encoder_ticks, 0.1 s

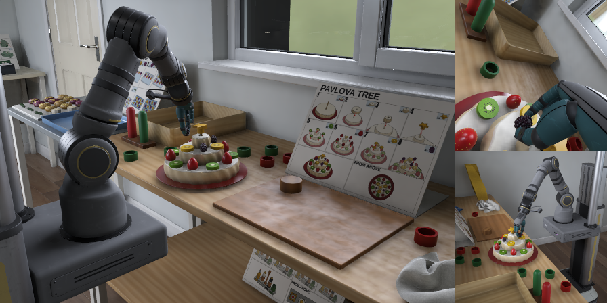R joints 13 22 48 106 -36 25 25, 486 246 137, 0 -1 -100, 86 51 -1, 8, tips 12 23 104, 13 52 105, 6 37 54. Torso joints 469. Base. Camera -300 -832 515, 63 71 -32, 75 -66 -1
2196,2304,2593,3252,1635,2333,2335,8,12,23,104,13,52,105,6,37,54,469,0,0,2048

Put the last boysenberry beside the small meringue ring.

2137,2323,2523,3277,1573,2277,2400,0,13,30,103,13,46,104,6,37,54,469,0,0,2048
